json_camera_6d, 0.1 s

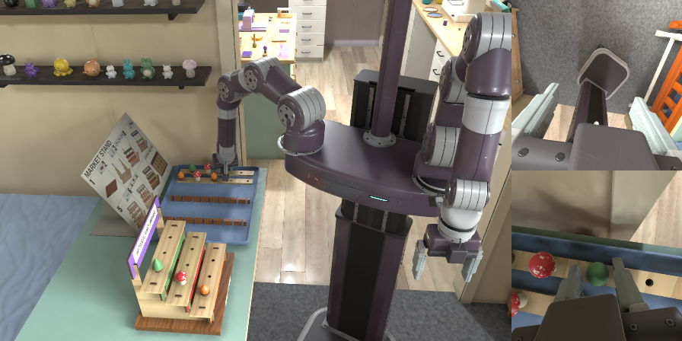R -128 -8 1762, -10 35 93, 97 -16 17, 41. L 403 222 934, 4 81 59, -100 -2 9, 94. Base. Camera 1054, -4 -81 -59
{"right": {"position": [-0.128, -0.008, 1.762], "rotation": [-0.208, -0.922, 0.327, 0.973, -0.161, 0.165], "gripper": 0.041}, "left": {"position": [0.403, 0.222, 0.934], "rotation": [-0.087, 0.587, -0.805, -0.995, -0.019, 0.093], "gripper": 0.094}, "base": [0.000, 0.000, 0.000]}

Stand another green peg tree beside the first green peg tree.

{"right": {"position": [-0.127, -0.008, 1.762], "rotation": [-0.208, -0.922, 0.326, 0.973, -0.161, 0.166], "gripper": 0.041}, "left": {"position": [0.403, 0.222, 0.934], "rotation": [-0.087, 0.587, -0.805, -0.995, -0.019, 0.094], "gripper": 0.094}, "base": [0.000, 0.000, 0.000]}
